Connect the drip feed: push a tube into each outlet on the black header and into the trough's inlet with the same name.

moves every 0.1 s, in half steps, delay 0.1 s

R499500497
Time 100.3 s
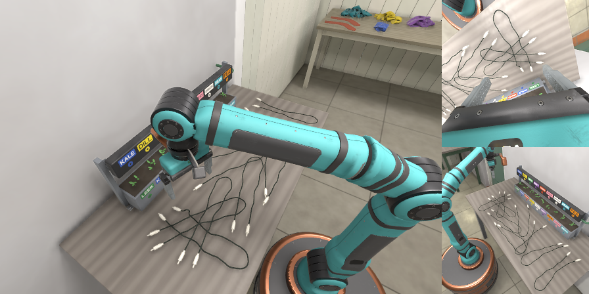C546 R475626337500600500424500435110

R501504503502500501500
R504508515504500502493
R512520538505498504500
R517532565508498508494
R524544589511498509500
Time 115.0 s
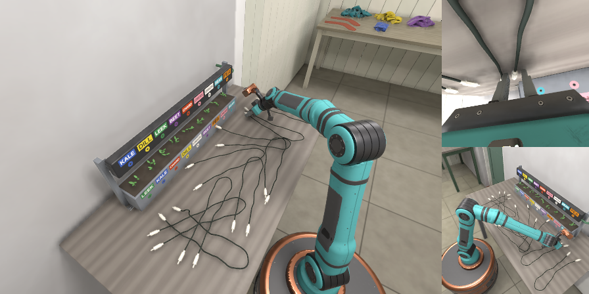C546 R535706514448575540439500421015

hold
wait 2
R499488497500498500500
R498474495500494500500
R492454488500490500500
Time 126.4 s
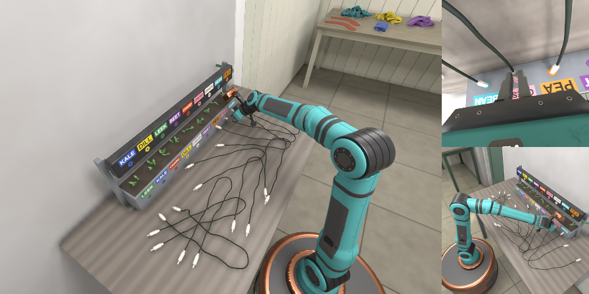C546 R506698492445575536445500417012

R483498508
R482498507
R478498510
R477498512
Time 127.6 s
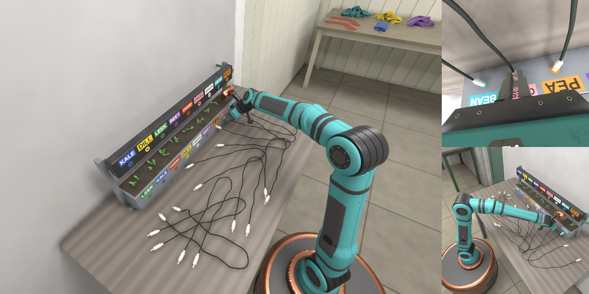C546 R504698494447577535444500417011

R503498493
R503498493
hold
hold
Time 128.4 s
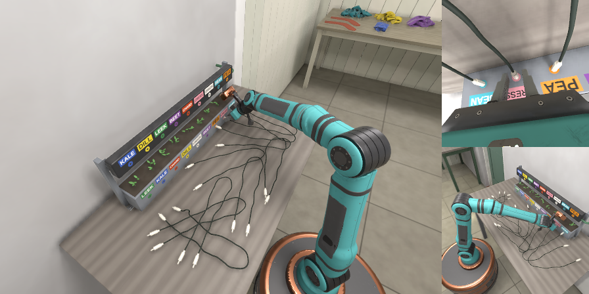C546 R504698494445575537444500417028

R507490494500498500500
R515484487500496500500
R527472475500492500500
R537460462499488497500
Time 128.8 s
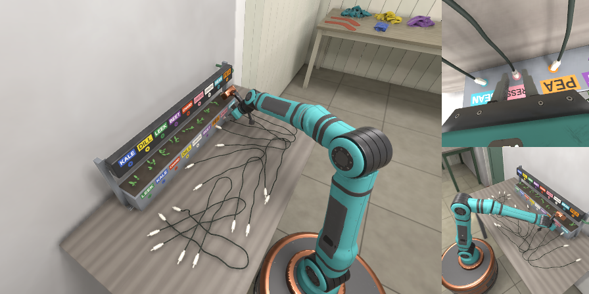C546 R506696493444575536446500416028

R544450441498486495500
R543446423495484491500
R536446400493486486500
R522452385491486481500
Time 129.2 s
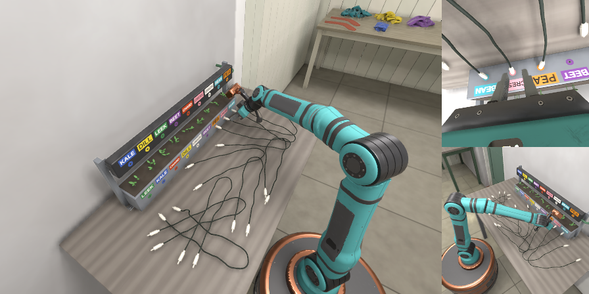C546 R512689484444577531452500412028

R501468374489484475500
R483488375488482473500
R460516384486482472500
R443538401488482473500
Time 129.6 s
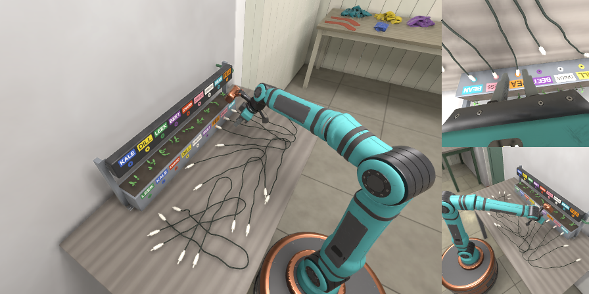C546 R514683461453586520462501407028

R431550430490482478500
R429552458493480482500
R437546485496478489500
R449536501498480495500
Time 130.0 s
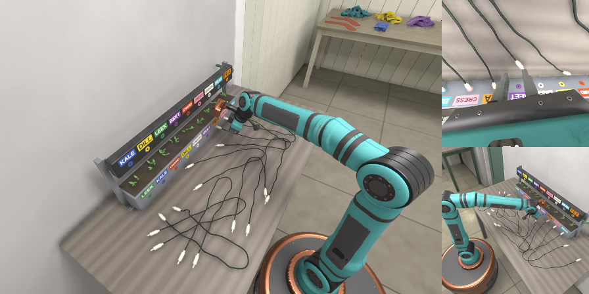C546 R504690449463592511472500404028

R466522507498484499500
R481512504
hold
R498502499
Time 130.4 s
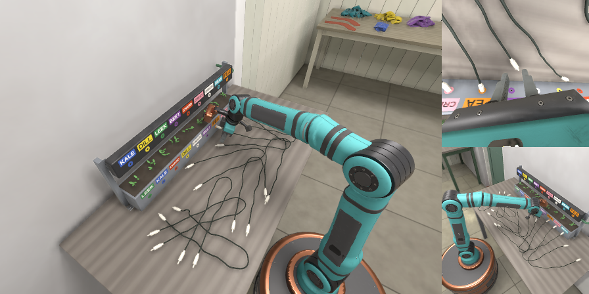C546 R496695450465593506482500402028

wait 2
R499498497
R499500497502498501496
R497506497
R496516498501500498500
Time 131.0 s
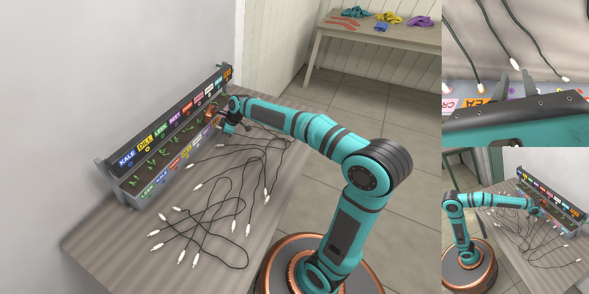C546 R496696450464593506483500402024

R494530499
R492544499500500496500
R492548499
R492544499499500497500
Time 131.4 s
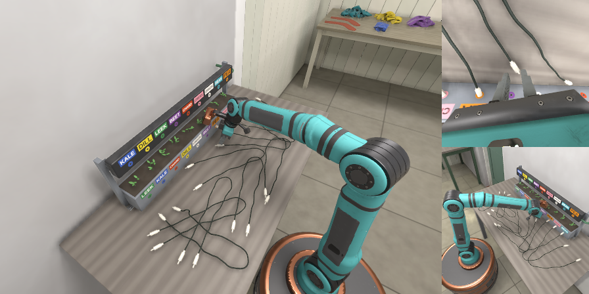C546 R495702450466594506483500402024

R494530499
R496518498
hold
hold
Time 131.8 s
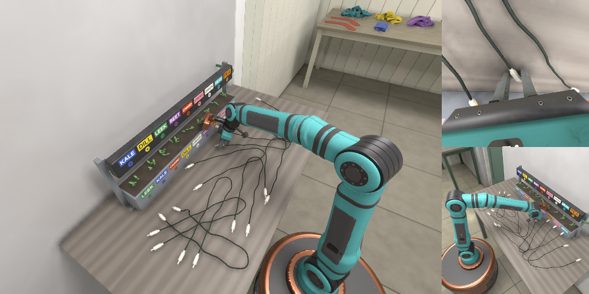C546 R494707451467594506482500402024

hold
R501500498500500500476
hold
hold
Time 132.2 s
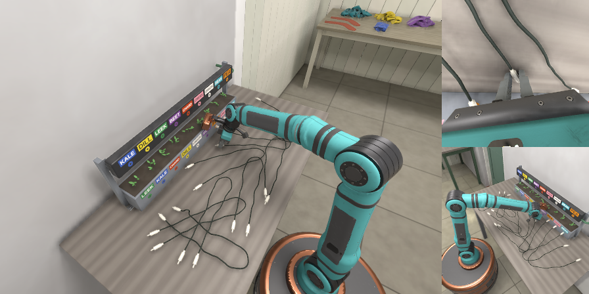C546 R494707451467594506482500402012

hold
hold
hold
R499488497503506499500
R501474498502510501500
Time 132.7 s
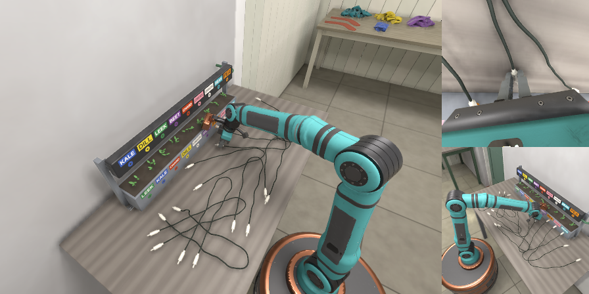C546 R494707451467594506482500402012

R508450501501518503500
R518432508501522507500
R538418519504522515500
R556412531509518524500
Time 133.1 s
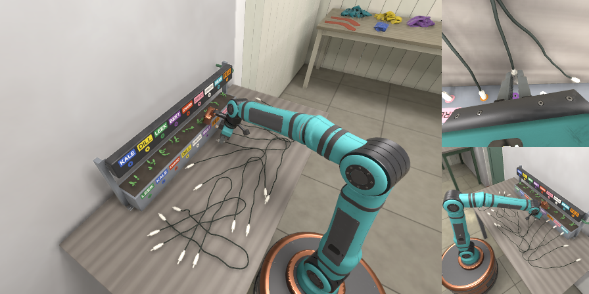C546 R497696452464593511470500405012

R572414545512512527500
R579416555512508527500
R577418567509506524500
R572416576507506518500
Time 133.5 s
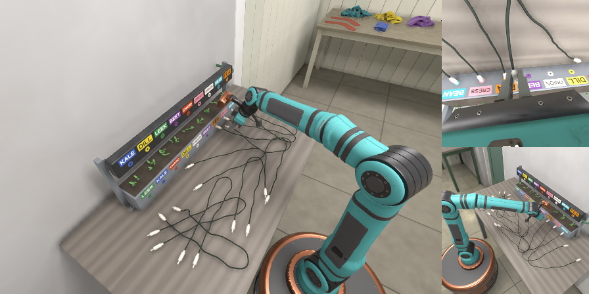C546 R510681462450584519464500407012

R560418586504506511500
R549418592503506503500
R538420598500506496500
R527422602497506488500
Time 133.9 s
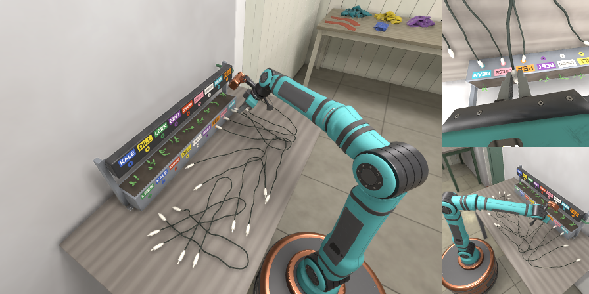C546 R520666479447582522461500408011

R515426605493506482500
R503430606490506478500
R491440603491508476500
R484452596491510476500
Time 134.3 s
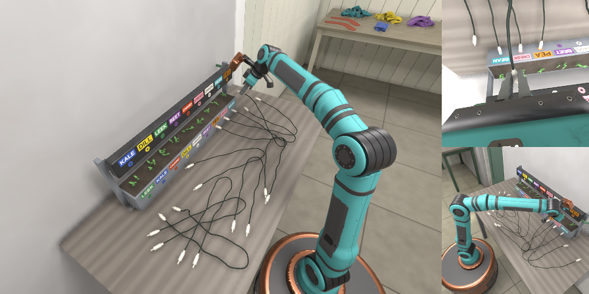C546 R522654498459589519457499410011

R471470579493512482500
R462488562494514489500
R460500541496514494500
R464506526499512497500
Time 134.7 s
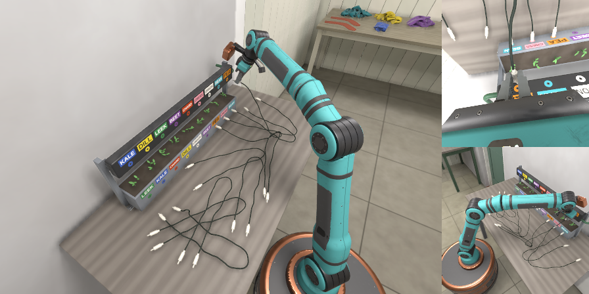C546 R516651511469593518450500413011

R476504514
R484502506502504501500
hold
hold
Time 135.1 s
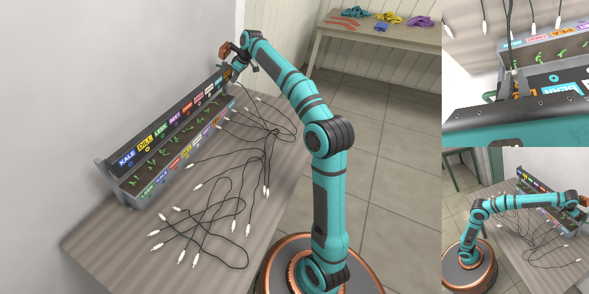C546 R513651513469593519447500415012

hold
hold
hold
hold
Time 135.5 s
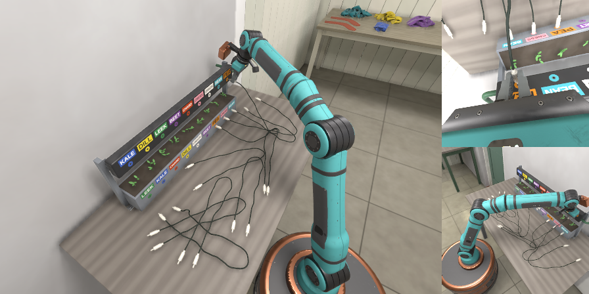C546 R513651513469593519447500415011

R499498497
R496498498499498497500
R491500500
R488502501499498497500
R488500503
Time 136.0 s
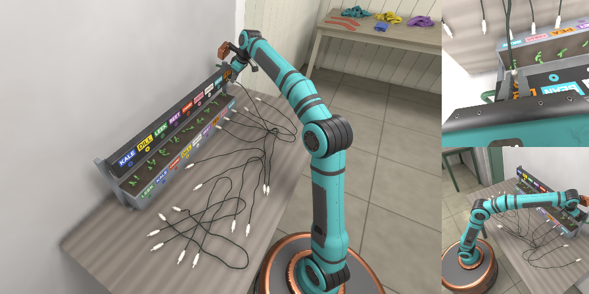C546 R511652514470594518448500415011

R486498507
R483498508
R481498509
R478498510
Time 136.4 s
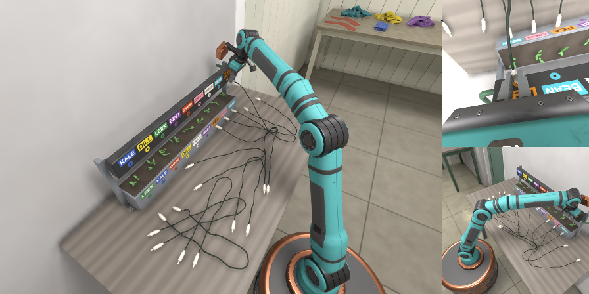C546 R510652515472594517448500415012

R475496511
R475496513
R475498513
R475498511506500507500
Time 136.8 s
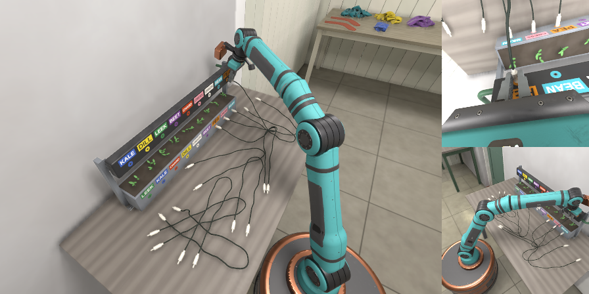C546 R509652516474595516448500415012

hold
hold
R478498510
hold
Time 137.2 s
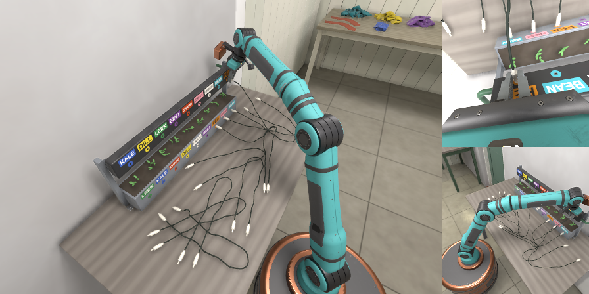C546 R508652516474595516448500415011

R475498511
R475498511
R475498511
hold
hold
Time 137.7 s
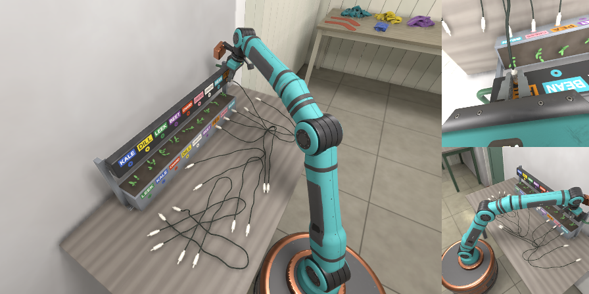C546 R508652516474595515448500415011

R488498501
R498498495
R501498494
hold
hold
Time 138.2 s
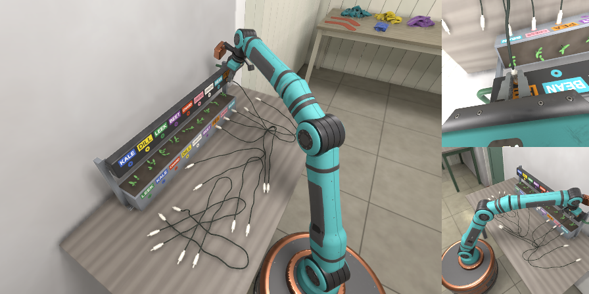C546 R508652516471594518447500415011

R496496494501498503517
R499494493
R499492493
R502492495
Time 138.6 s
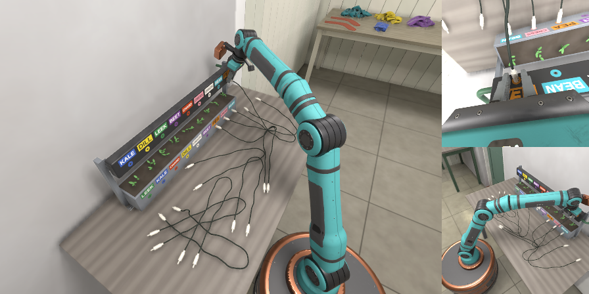C546 R508652516471594518448500415028

R507490494500502500500
R514486489500504500500
R531476479500508500500
R548468471500510500500
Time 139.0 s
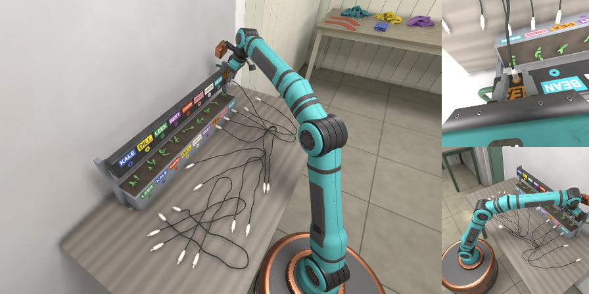C546 R510650515471594519447500415028

R571474468500510500500
R587492471
R599522478
R602548486502498501500
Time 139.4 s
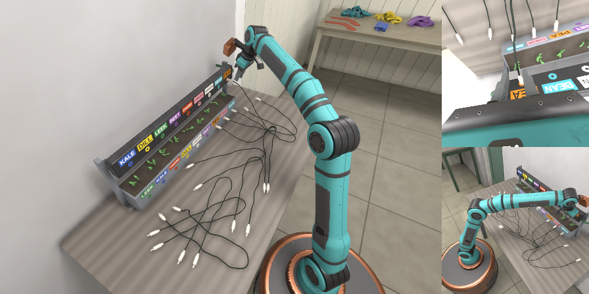C546 R521647511471594520442500418028

R592576499502496501500
R579594509502494501500
R560612518
R542618523500496500500
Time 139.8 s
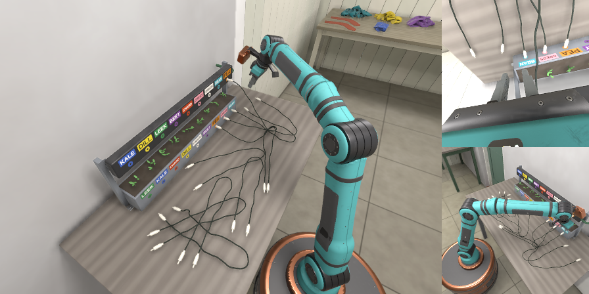C546 R538658510470593520444500417028

R525622528500496500500
R511620534
R496608538500502500500
R484586537502510501500
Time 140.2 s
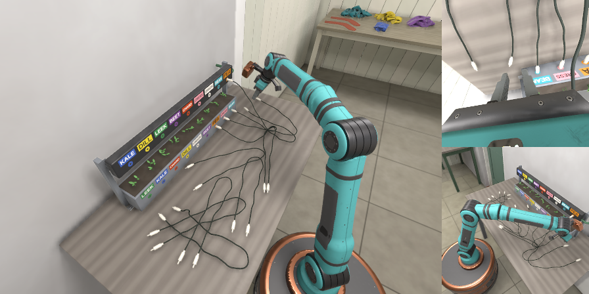C546 R543683517469593519446500416028

R473560532502514501500
R470540524502516501500
R476522515500512500500
R485512509501508498500
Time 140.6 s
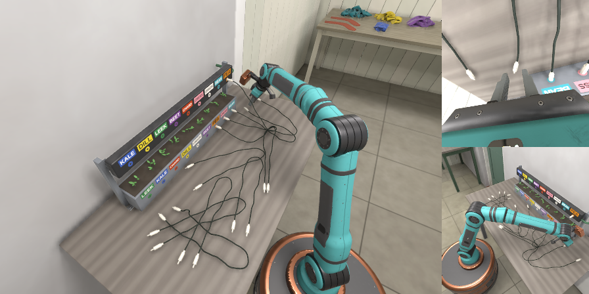C546 R539694523471593522440500420028

R492504503501504498500
hold
hold
hold
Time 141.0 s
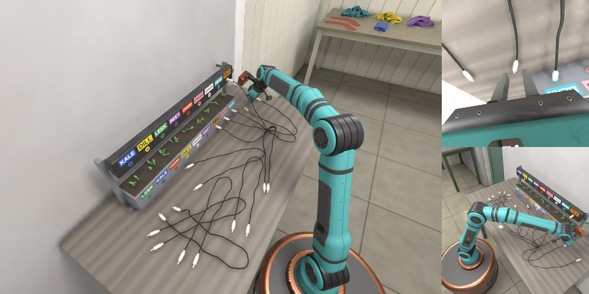C546 R537696524472593523438500422028

R498504499503500503500
R496514500506500507500
R490530502509500510500
R487540505510500513500
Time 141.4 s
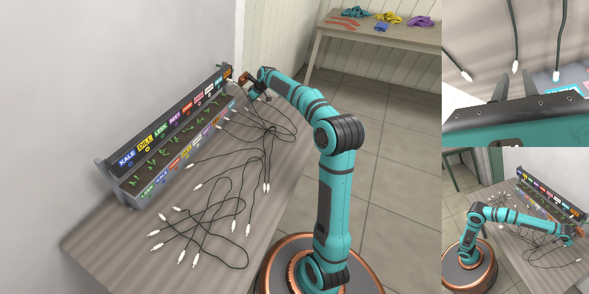C546 R537697524470592525437500422028

R483544508510500513500
R486542507509500510500
R489530504506500507500
R493516501
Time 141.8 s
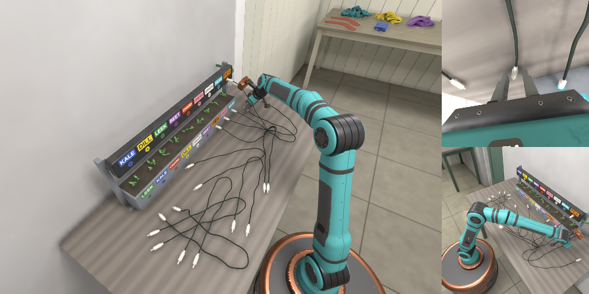C546 R534705525463588529438500422028

hold
hold
R499498497
R499498497500500500472
hold
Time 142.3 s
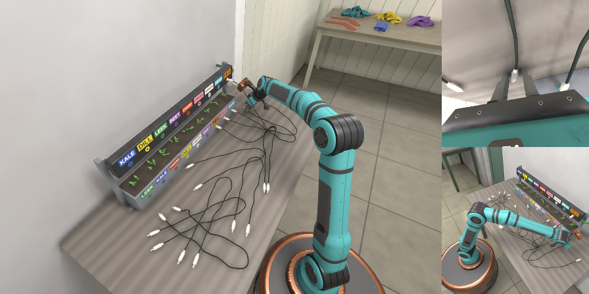C546 R534707526462588530437500422028

hold
hold
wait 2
R499488497502496501500
R500474496502492501500
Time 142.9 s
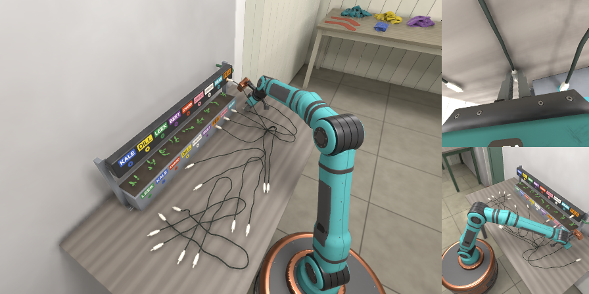C546 R534707526462588530438499422011

R504448491502488501500
R508426482500486500500
R519406467502486501500
R531400450501488503500
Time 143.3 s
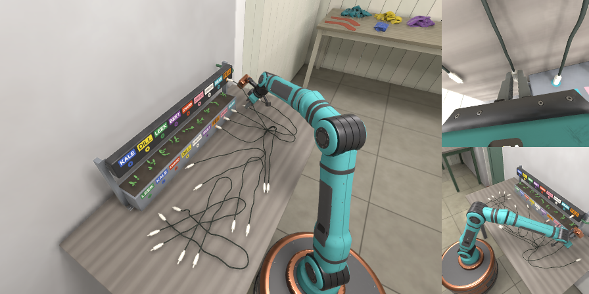C546 R535697524460587527444500417011

R540396435503494503500
R546396426502498505500
R542396420503500503500
R538396419503500503500
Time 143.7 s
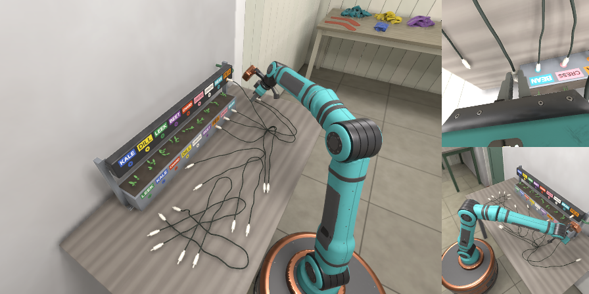C546 R541681515457586527447500415011

R528396418503500503500
R518394420
R495398421501500503500
R473404427
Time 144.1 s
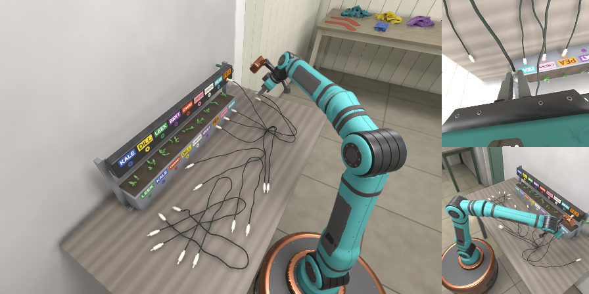C546 R547661499455584529447500416011

R440420438
R415438454499500497500
R391464475495498496500
R380484490495498496500
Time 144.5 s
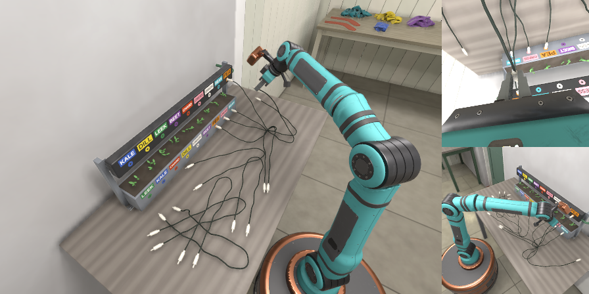C546 R538648489455584529446500416011

R375504506495500496500
R380514514498500495500
R394518521
R412522525499500497500
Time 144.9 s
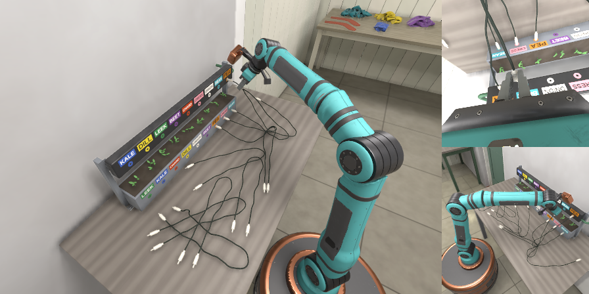C546 R517647490458587526447500415011

R437518524
R455512522
R472506514
R486500507
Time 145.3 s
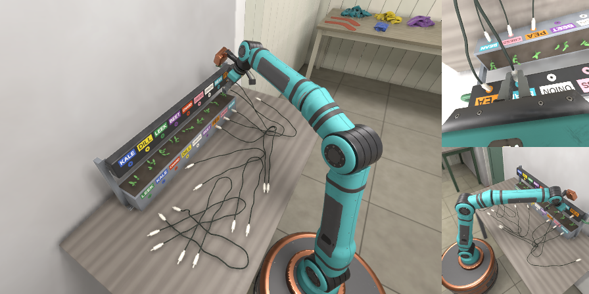C546 R503651495459588526447500415011

R493500501
hold
hold
hold
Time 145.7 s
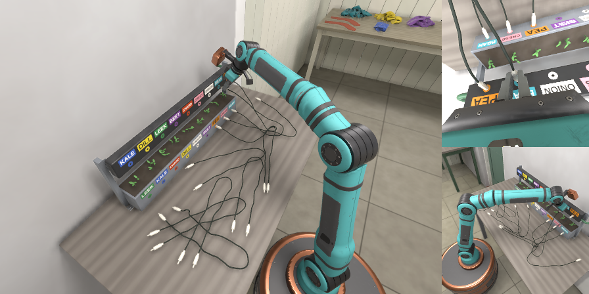C546 R501651496459587526447500415011

R498500499500498500500
R496500500498496499500
R490500502
R488500503
R485498504
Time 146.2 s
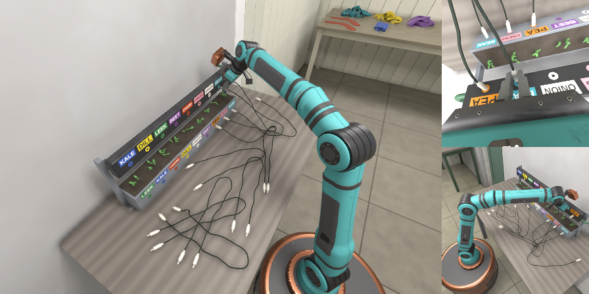C546 R500652496459588525448500415011

R484498506
R483498508
R480500511
R475500513
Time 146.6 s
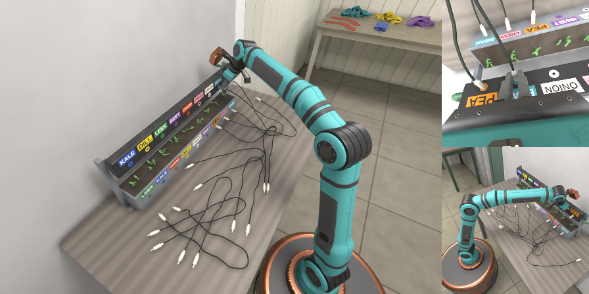C546 R498651498460588524448499414011

R472500514
R472500514
hold
hold
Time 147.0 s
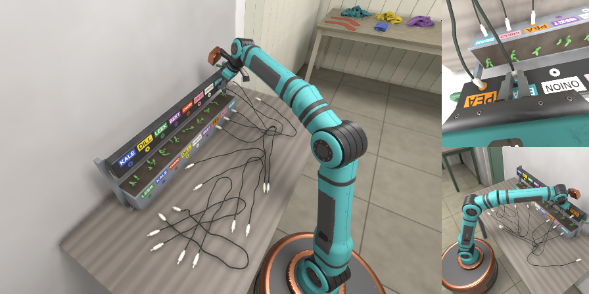C546 R498651498462590522448499414011

hold
hold
R475502513
R472502514
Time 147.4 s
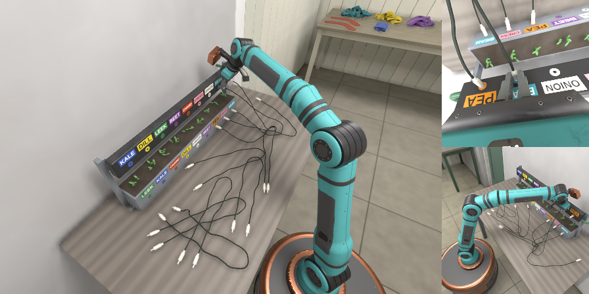C546 R498651498462590522448499414011

hold
hold
R472502514
hold
hold
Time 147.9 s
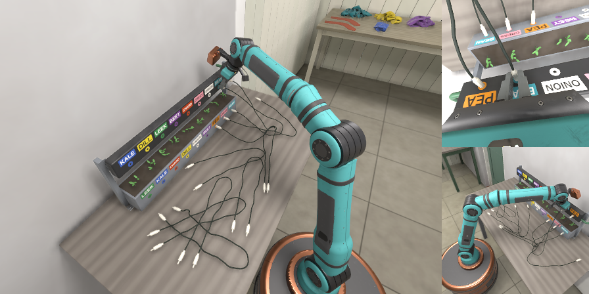C546 R497651498463590522448499414011

R469502515
R469502517
hold
hold
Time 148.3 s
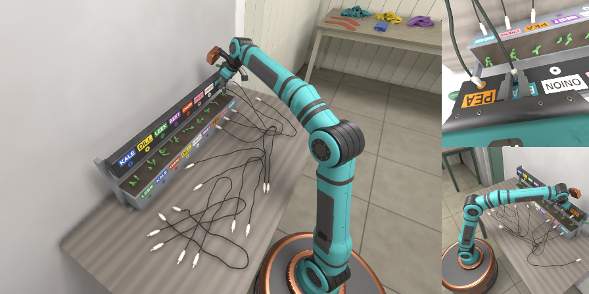C546 R496651499463590522448499415012

hold
R488502501
R501502494
R503502493
